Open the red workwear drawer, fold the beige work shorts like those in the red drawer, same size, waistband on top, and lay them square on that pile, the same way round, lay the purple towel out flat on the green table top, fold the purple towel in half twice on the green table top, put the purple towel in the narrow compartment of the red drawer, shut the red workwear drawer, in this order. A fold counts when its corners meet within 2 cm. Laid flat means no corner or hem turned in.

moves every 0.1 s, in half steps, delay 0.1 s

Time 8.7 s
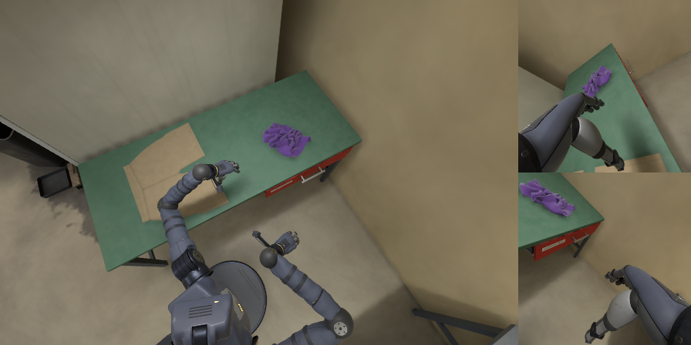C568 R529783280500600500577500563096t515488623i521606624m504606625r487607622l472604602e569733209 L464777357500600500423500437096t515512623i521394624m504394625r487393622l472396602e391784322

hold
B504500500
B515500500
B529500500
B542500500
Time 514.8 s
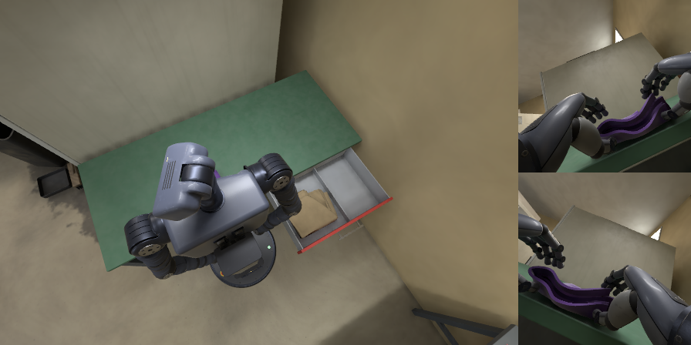C568 R461830338430544557478411541045t515519624i521578626m504579625r488576621l472578609e539766319 L436830321490544589522589459045t515482624i521423625m504420625r487424622l473423609e404767253

R502506497t500503500i500498500m500499500r500497500l500497500 L501504498t500496500i500505500m500505500r500503500l500503500
R500504496t500510499i500495500m500497500r500497500l500497500 L500504496i500504500m500505500
R502504497t500503500i500495500m500495500r500496500l500496500 L500504496t500496500i500505500m500505500r500504500l500504500
R502504497t500501500 L501504498m500505500
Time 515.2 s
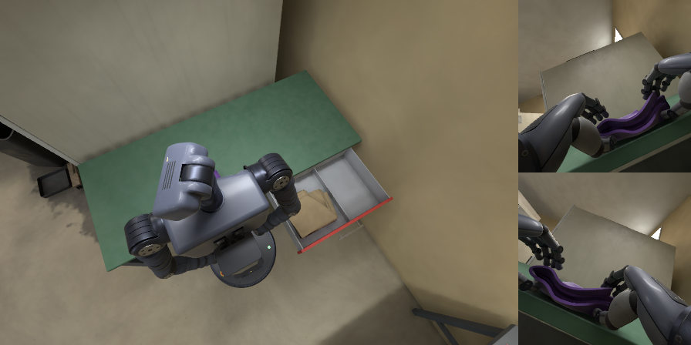C568 R461831338430544557478411541033t515526624i521572625m504575625r488572621l472574609e538766318 L436831320490544589522589459036t515478624i521428625m504426625r487427622l473426609e405767253

R502504497t500501501i500495500m500496500r500496500l500496500 L503504499t500497500i500502500m500501500r500505500l500504500
R502504497m500495500 L501504498t501489498i500505499m500503499r500505500l500505500
R502504497t500503500i500495500r500495500l500495500 L502504497t500496500i500504500m500505500r500505500l500505500
R501504498t500504500m500496500 L502504497t499497500i500504500
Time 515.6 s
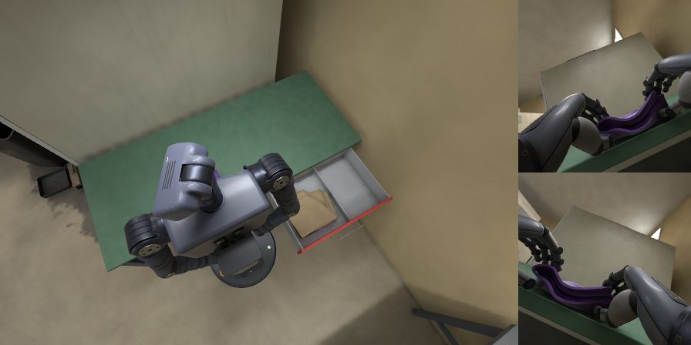C568 R462832337430544557478411541026t515527625i521566625m504569625r488567621l472569609e537767318 L436832320490544589522589459024t516471623i521433625m504430625r487433622l473431609e406767253

R501506498t500505500i500495500m500496500r500495500l501495500 L502506497t499499501i500503501m500504501r500505500l500504500
R502506497m500496500 Lt500497500i500504500m500505500
R500504496t500504500i500496500m500495500r500496500l500496500 L501504498t500497500i500505500m500505500r500504500l500504500
R501504498t500504500m500495500 L501504498t500496500m500505500
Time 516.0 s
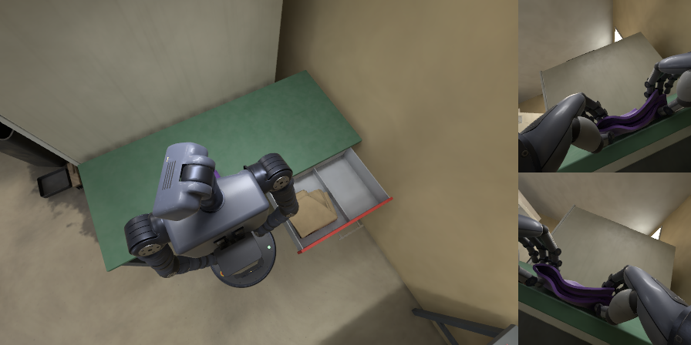C568 R462833336430544557478411541017t516531625i521561626m504564625r488562621l473564609e536767317 L437833319490544589522589459017t515470624i521438625m504437626r487439622l472436609e407768254

Rt500502499m499500500r500497500l500497500 L501504498t501492498i500504499m500502499r500504500l500505500
R500502500t500511497i500493498m500498499r500495500l500495500 Lt501482495i500509497m500505498r500505500l500505500
Rt501519493i500489496m500496498r500495500l500495500 Lt502477491i499512495m500506497l500504500
Rt502522492i500488496m500494498 Lt502479492i499511496
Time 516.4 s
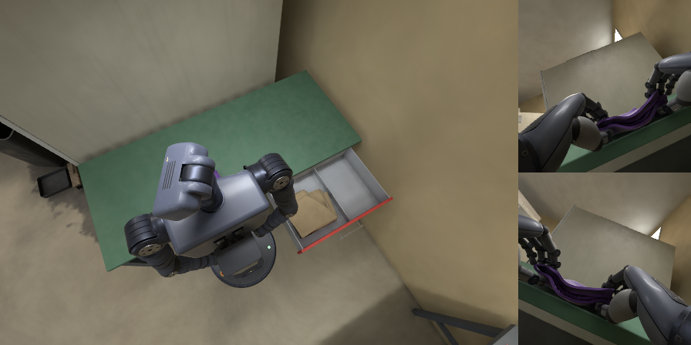C568 R462834336430544557478411541010t516535624i521559625m504561625r488557622l472559609e535767317 L437834319490544589522589459009t516464624i521441625m504440625r487444622l472442609e408768254

Ri499488496 Li499511496r500501500l500501500
Rt501520492
Rt501520492 Lm501506498r500501500l500501500
Rt502521492i500487496m501496499r500499500l500499500 L501502498i500512496
hold
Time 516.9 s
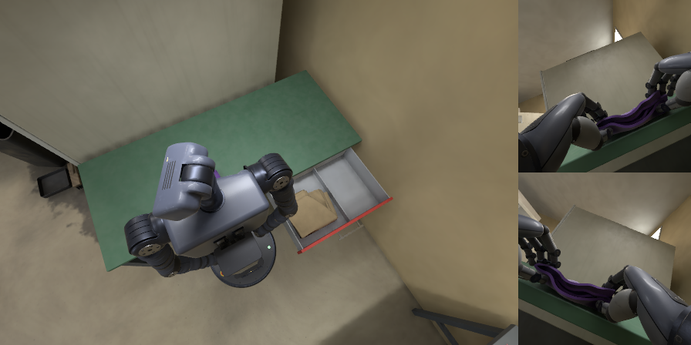C568 R462834336430544557478411541007t516537624i520558625m504559624r488555621l472556609e535767317 L437834319490544589522589459008t515463623i520441625m504440625r487445622l472443609e408768254

Rm500495498 L500500500t502480492m500506498r500501500
R501500498498500499500t501522491i499486495m500494498r500498500l500499500
Ll500501500
Li499512496m500506498
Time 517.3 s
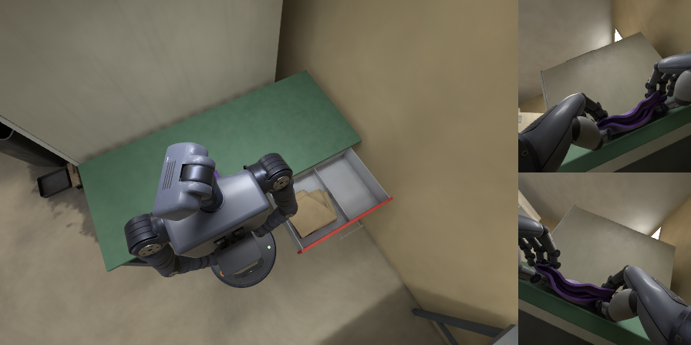C568 R462834336430544557478412541006t516537624i521558626m504558625r488553622l472555609e536767317 L437834319490544589522589459008t516464624i521441625m504441625r487446622l472444609e408768254

Lr500501500
Rl500499500
Lt502479492i500513496m500506498
hold
Ri500486495 Lm500507498r500501500
Lt502478491i499513495m501507497r500502500l500501500
L500500500498500499500
R499496502t501523491 L500496500t502477491
